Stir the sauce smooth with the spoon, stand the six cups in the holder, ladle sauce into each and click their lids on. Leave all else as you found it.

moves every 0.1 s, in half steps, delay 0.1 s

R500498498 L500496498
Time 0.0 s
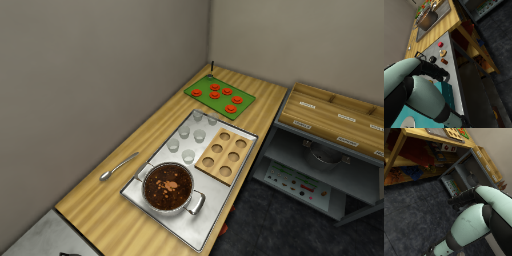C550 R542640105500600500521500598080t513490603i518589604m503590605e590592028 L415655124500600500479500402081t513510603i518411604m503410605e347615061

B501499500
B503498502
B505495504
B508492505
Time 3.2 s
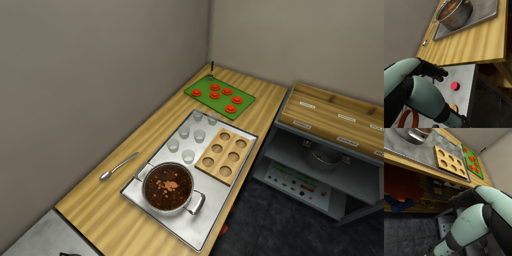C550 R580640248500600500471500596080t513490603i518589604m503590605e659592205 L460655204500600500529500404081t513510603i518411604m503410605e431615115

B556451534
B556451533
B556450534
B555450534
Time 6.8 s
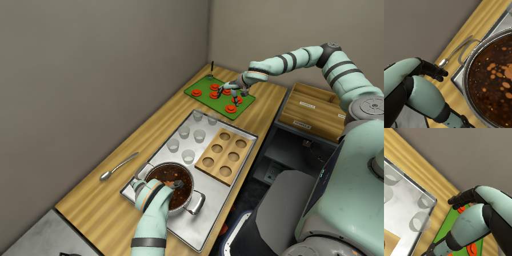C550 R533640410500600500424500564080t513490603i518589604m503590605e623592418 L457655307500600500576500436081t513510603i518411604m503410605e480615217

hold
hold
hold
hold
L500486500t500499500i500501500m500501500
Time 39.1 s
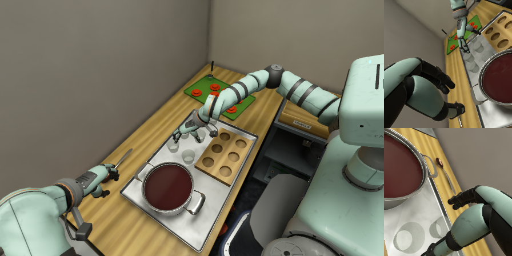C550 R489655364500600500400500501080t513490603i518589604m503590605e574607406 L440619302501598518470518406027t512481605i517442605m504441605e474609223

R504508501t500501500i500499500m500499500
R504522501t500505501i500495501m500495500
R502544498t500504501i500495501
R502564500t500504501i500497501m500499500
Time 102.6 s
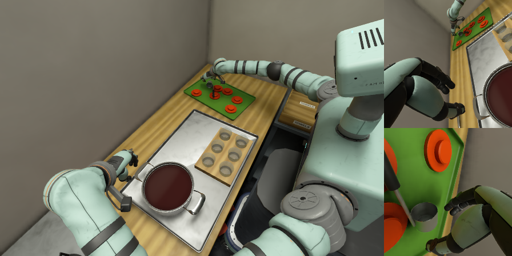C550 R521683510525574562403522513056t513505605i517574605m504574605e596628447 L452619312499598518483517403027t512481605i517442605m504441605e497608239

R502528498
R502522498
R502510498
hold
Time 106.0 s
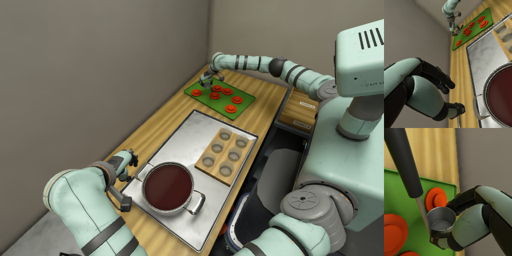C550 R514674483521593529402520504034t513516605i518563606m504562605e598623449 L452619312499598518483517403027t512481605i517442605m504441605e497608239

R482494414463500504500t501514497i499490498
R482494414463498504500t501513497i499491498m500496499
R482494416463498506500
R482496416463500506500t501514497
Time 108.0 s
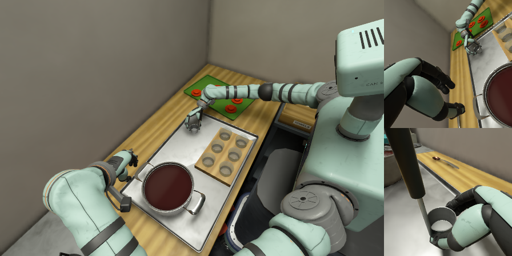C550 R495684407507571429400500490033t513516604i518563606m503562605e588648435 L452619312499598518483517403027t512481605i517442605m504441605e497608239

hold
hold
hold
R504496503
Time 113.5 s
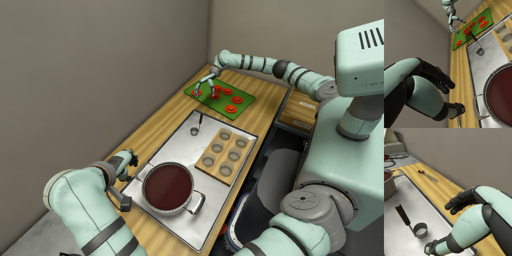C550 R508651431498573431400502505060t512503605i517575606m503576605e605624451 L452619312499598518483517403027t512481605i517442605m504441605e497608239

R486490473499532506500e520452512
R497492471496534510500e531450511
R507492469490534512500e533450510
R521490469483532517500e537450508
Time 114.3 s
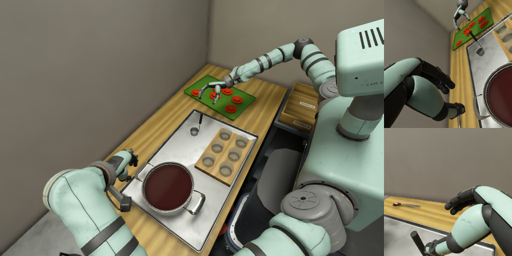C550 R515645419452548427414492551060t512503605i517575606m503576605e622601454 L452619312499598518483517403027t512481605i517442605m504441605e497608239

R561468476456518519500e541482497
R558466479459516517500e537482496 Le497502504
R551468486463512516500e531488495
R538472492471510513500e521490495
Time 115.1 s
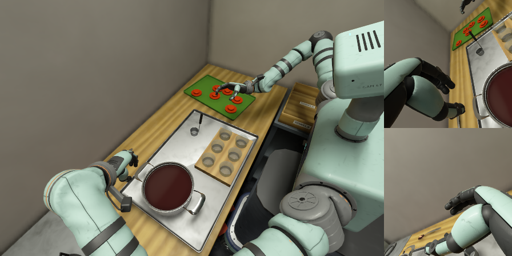C550 R530635414435508425424501566060t512503605i517575606m503576605e634595452 L452619312499598518483517403027t512481605i517442605m504441605e496609239

R502498498
hold
Rt504502500i500503499
Rt525514499i501515497m500508500
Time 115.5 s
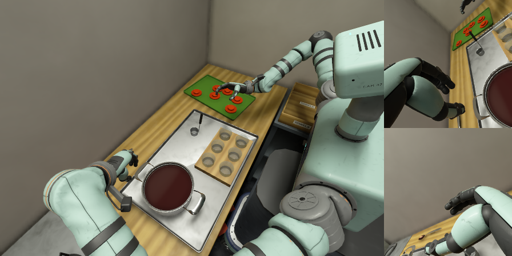C550 R530635414435508425424501565060t513503605i517576605m503576605e634595452 L452619312499598518483517403027t512481605i517442605m504441605e496609239

Rt544537489i503528490m500527498
Rt543556474i504534483m500538491
Rt518566462i504528482m500538484
Rt493553465i502517486m500527483
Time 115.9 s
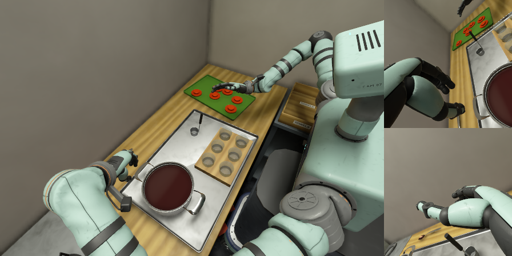C550 R530635414435508425424501565044t565555583i521611591m503613598e634595452 L452619312499598518483517403027t512481605i517442605m504441605e496609239

Rt484531480i501509491m500514490
Rt491509495i500502498m500504496
Rt496502500i499487508m500492506
Rt501498502i498466512m501472513
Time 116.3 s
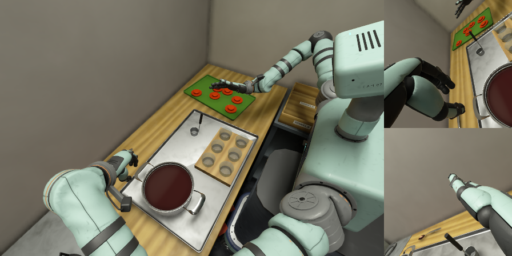C550 R530635414435508425424501565023t551584564i522616586m503624590e634595452 L452619312499598518483517403027t512481605i517442605m504441605e496609239

Rt502497502i498456505m501455508
Rt504496502i498465497m501457500
Ri499482495
Ri500493496m500490496
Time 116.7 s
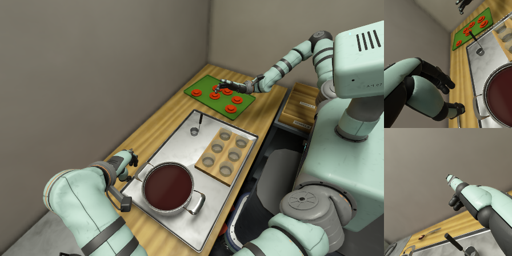C550 R530635414435508425424501565000t553581566i519570590m504576597e634595452 L452619312499598518483517403027t512481605i517442605m504441605e496609239

Rm500495497
hold
R498500498
R490508496500500502500
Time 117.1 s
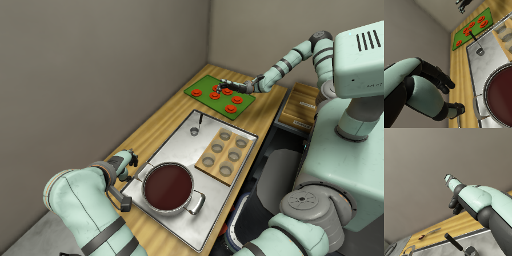C550 R529635414435508425424501565000t554580567i520568588m504571594e633595453 L452619312499598518483517403027t512481605i517442605m504441605e496609239

R475522492497500506500
R458536487497500508500
R442550482498500510500
R435558479498500512500
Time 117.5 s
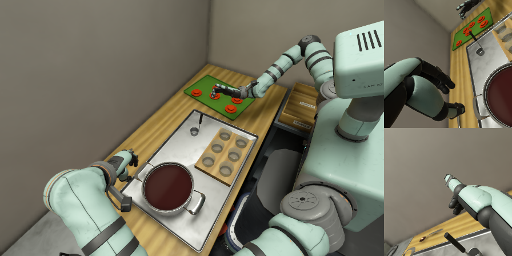C550 R520644411435503424424498565000t554580567i520568588m504571594e620603455 L452619312499598518483517403027t512481605i517442605m504441605e496609239

R433560477498500514500
R433560477498502514500
R444550472498502510500
R461534467499502506500
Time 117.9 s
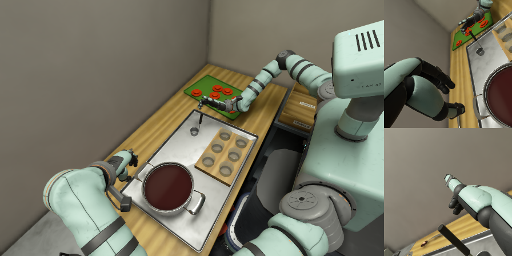C550 R505656406435496424424492565000t554580567i520568588m504571594e602619452 L452619312499598518483517403027t512481605i517442605m504441605e496609239

R474518461499502504500
R487506455
R495502459500500500500
R497498467
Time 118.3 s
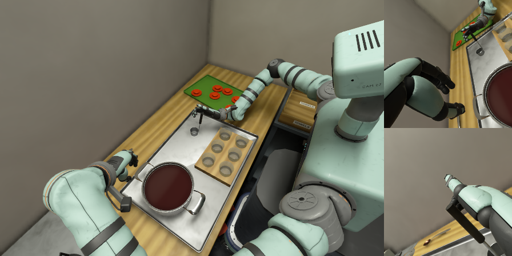C550 R501659396435494424425491565000t554580567i520568588m504571594e595625448 L452619312499598518483517403027t512481605i517442605m504441605e496609239

R500496478
hold
hold
hold
Ri499489494m500488493
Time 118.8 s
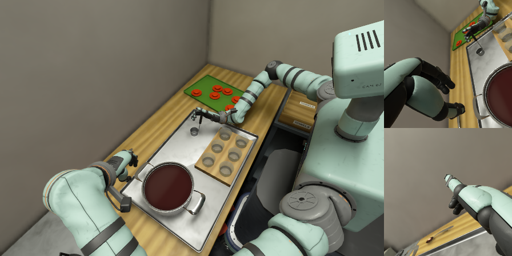C550 R500659394435494424425491565000t554580567i520568588m504571594e594626448 L452619312499598518483517403027t512481605i517442605m504441605e496609239

hold
Ri499489494m500489493
Ri500491493m500490492
Ri500492492m500491491
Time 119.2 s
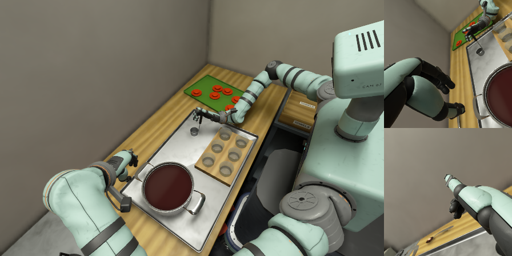C550 R500659394435494424425491565000t554580567i519554580m504557585e594626448 L452619312499598518483517403027t512481605i517442605m504441605e496609239

Ri500494492m500492491
Ri500495491m500494491
Ri500495491m500494490
Ri500495491m500494490
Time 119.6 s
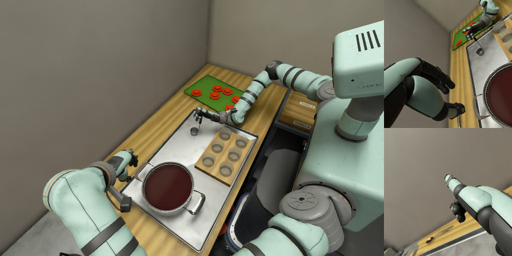C550 R500659394435494424425491565000t554580567i519547569m504547572e594626448 L452619312499598518483517403027t512481605i517442605m504441605e496609239

Ri500495491m500494490
Ri500495491m500495490
Ri501500500m500501500
Rt498501500i500500499m500500499
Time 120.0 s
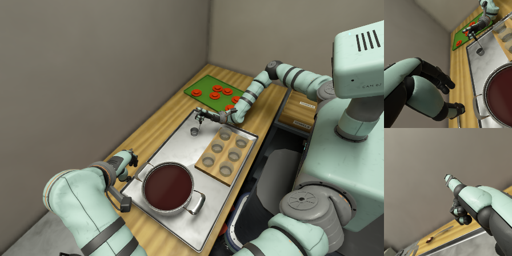C550 R500659394435494424425491565000t554580567i519541559m504541562e594626448 L452619312499598518483517403027t512481605i517442605m504441605e496609239

Rt497502500i500500499m500500499
Rt496502500i500500498m500500498
Rt495502499i500500497m500500497
R502494498m500500497
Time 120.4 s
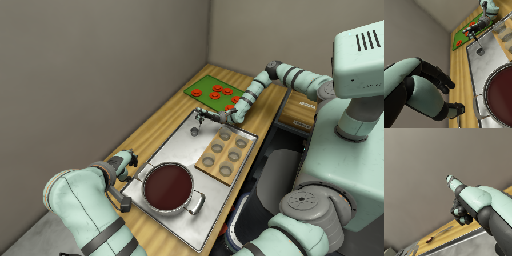C550 R500659394435494424425491565000t551582566i519542559m504542561e594626448 L452619312499598518483517403027t512481605i517442605m504441605e496609239

R502486498t497501499i500500497m500500496
R502476500t497501499i500500497m500500497
R504468501i500500497m500500497e500476500
R504468501i500500497m500500497
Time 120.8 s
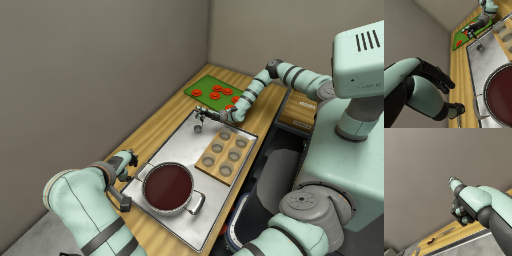C550 R500655394435494424425491565000t546583565i519541555m504542557e595623448 L452619312499598518483517403027t512481605i517442605m504441605e497608239

R502474500i500500497m500500497
R502484500m500500497
Ri500501497m500501497
Ri500501497m500501497
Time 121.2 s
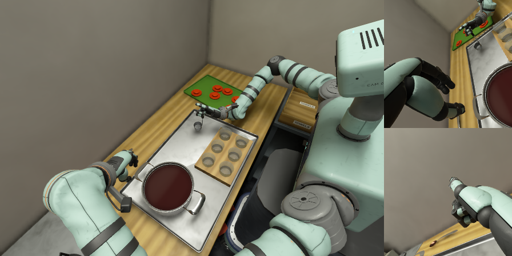C550 R500652394435494424425491565000t546584565i519541553m504542554e595620449 L452619312499598518483517403027t512481605i517442605m504441605e497608239

Rm500501497
R504496499i500501497m500501497
R505490497500498502500m500501497
R503478492500494502500m500501497
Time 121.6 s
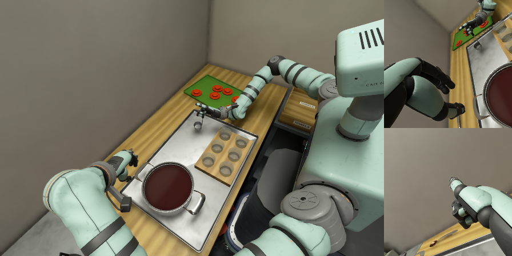C550 R501651394436494424424491565000t546584565i519540550m504541552e595620449 L452619312499598518483517403027t512481605i517442605m504441605e497608239

R505458483500486500500i500501498m500501497
R505434472500478500500i500501498m500501497
R505430456498472500500t501500501i501501498m500501497
R506440442498466502500t503499501i501501498m500501497e481464493
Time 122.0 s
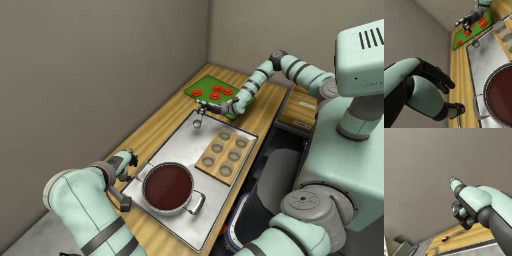C550 R501640387448493415415491553000t547583565i519539549m504539549e595612449 L452619312499598518483517403027t512481605i517442605m504441605e497608239

R501458431498462502500t505498501i500501498m500501497
R498478427500462502500t506497501i500501498m500501497
R498488425500462502500i500501498m500501497
R496490424498462502500m500501497
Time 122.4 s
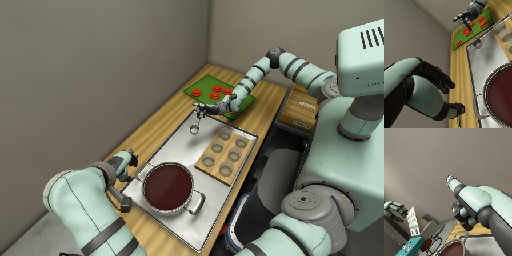C550 R501634371474492404404490526000t553580567i519538548m504538547e587610446 L452619312499598518483517403027t512481605i517442605m504441605e497608239

R496490426498462500500m500501497
R498490429500464500500
R498492441500470500500
R498492461498480500500m500502498
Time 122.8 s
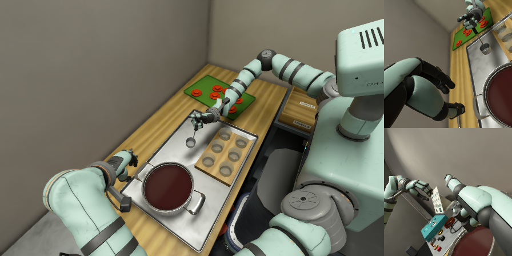C550 R501633355501491400400490500000t554580567i519538547m504538545e575608438 L452619312499598518483517403027t512481605i517442605m504441605e497608239

R499494480500488502500
hold
R504496501500500500500
hold
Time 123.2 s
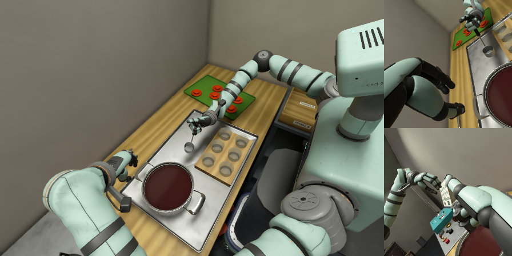C550 R500632353506491401401490495000t554580567i519538547m504538545e572607435 L452619312499598518483517403027t512481605i517442605m504441605e497608239

hold
hold
R500496490500496500500
R496496475498488502500
R493496456498478502500
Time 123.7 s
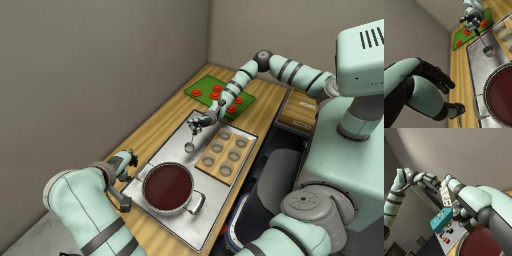C550 R500632351509490401401490492000t554580567i519538547m504538545e570607433 L452619312499598518483517403027t512481605i517442605m504441605e497608239

R488496439498470500500e444490436
R483496430498466500500e437496418
R482496428496466501500e440510411
R481500430496466501500
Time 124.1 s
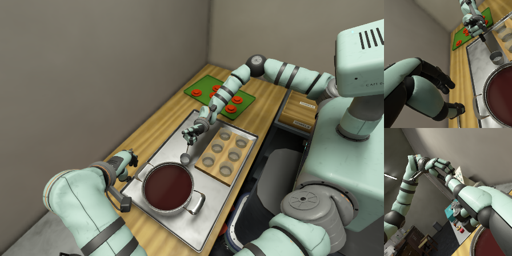C550 R497632338532488406405489469000t554580567i519538547m504538545e557606417 L451619312499598518483517403027t512481605i517442605m504441605e497608239

R485508435498468502500
R491530456500478502500
R497552479500492500500
R503562496
